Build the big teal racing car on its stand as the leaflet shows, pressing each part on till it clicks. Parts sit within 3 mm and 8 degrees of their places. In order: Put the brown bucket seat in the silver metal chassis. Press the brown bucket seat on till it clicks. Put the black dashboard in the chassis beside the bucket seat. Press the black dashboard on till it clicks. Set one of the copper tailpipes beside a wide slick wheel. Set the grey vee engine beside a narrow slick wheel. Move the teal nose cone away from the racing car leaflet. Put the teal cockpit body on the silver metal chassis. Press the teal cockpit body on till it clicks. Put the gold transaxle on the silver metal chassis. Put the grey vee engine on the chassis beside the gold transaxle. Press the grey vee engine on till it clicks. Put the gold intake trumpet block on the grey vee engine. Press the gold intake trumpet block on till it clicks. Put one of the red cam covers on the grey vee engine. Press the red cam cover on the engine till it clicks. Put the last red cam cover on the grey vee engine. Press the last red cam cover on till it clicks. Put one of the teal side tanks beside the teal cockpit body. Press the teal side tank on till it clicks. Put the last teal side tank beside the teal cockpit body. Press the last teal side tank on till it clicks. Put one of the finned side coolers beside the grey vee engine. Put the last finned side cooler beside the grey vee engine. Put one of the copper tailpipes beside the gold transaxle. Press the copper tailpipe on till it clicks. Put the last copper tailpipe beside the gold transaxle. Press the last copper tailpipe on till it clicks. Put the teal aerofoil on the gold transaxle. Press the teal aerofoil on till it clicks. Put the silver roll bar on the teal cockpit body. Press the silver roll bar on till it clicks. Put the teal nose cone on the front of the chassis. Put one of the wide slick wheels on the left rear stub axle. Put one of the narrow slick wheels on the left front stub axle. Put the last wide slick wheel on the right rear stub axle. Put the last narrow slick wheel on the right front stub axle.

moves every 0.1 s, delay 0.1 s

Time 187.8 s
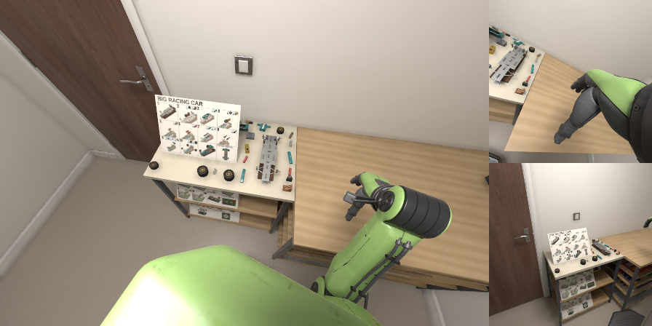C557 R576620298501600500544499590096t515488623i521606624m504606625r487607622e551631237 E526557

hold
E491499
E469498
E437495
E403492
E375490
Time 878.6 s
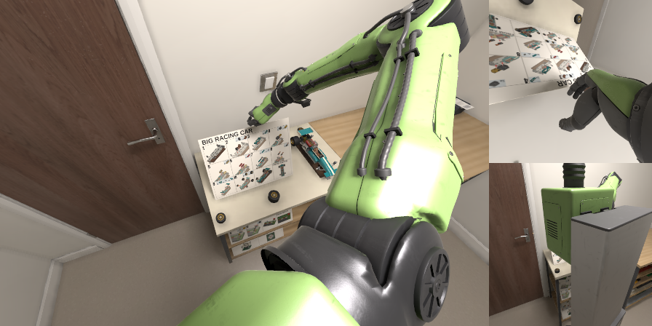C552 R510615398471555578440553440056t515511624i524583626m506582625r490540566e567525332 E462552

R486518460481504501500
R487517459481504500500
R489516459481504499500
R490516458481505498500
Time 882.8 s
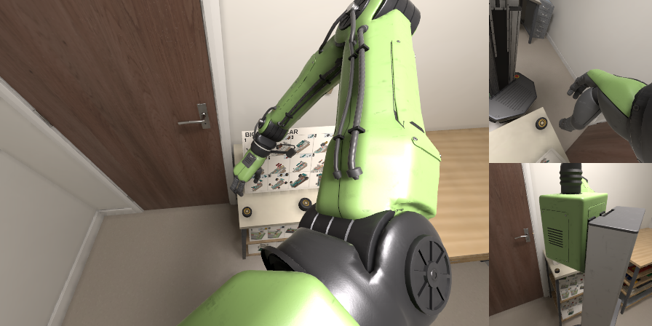C552 R503635329500600500423500436056t515511624i524583626m506582625r490540567e552525338 E462552

R499528500e500525501
R498526500e500524500
R498525500e500523500
R498525500e500523500
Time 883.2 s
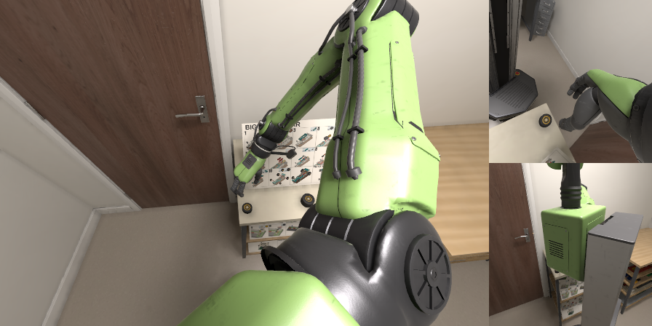C552 R503636329500600501423501436056t515511624i524583626m506582625r490540567e552525338 E462552

R498524500e500523500
R498524501e500523500
R498525501e500523500
R498525500e500523500
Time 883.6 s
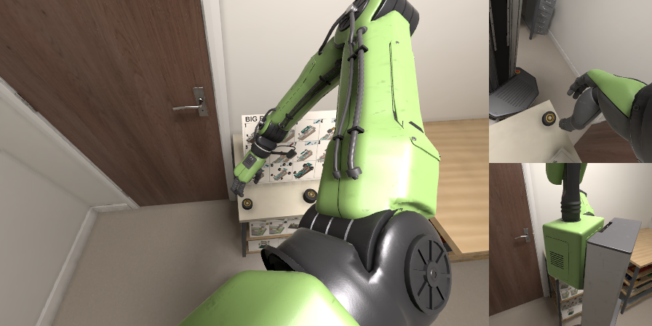C552 R503636329500600501423501436056t515511624i524583626m506582625r490540567e552525338 E462552

R498524500e500523500
R498524500e500523500
R498524500e500523500
R498522500e500522500
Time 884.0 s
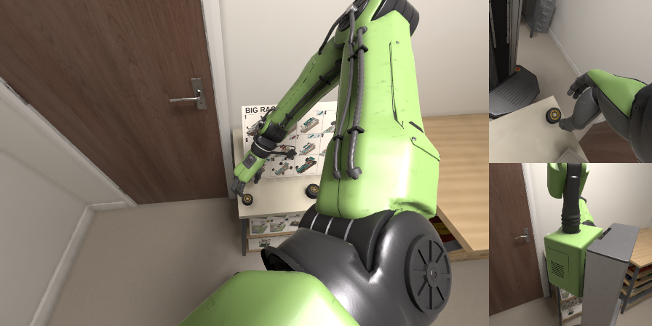C552 R503636329500600501423501436056t515511624i524583626m506582625r490540567e552525338 E462552

R498517500e500519499
R498510500e500511499
R499503500
hold
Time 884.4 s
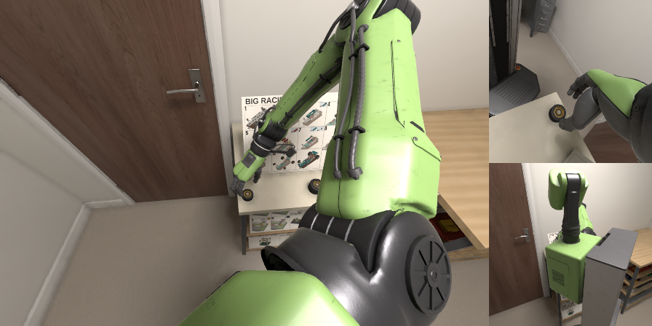C552 R502635329500600500423500436056t515511624i524583626m506582625r490540567e552523337 E462552

R501500500
hold
hold
R501501499
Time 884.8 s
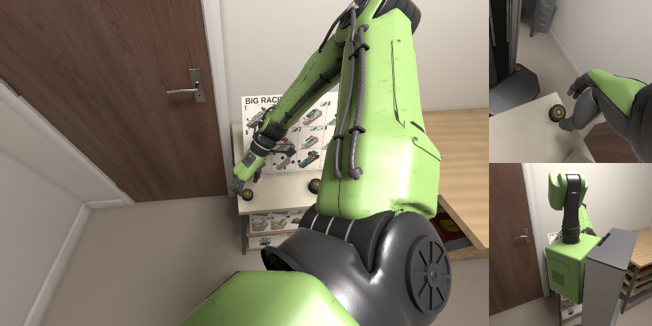C552 R502635329500600500423500436056t515511624i524583626m506582625r490540567e552523337 E462552

R501501498
hold
hold
hold
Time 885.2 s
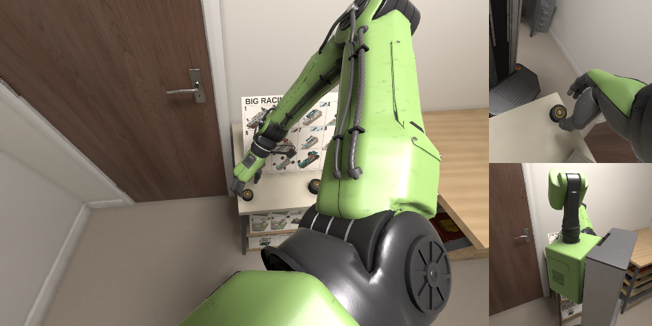C552 R503635329500600500423500436056t515511624i524583626m506582625r490540567e552524337 E462552

R500501500
R500505500e500506500
R500514500e500514500
R499522500e500521500
R499525500e500524500
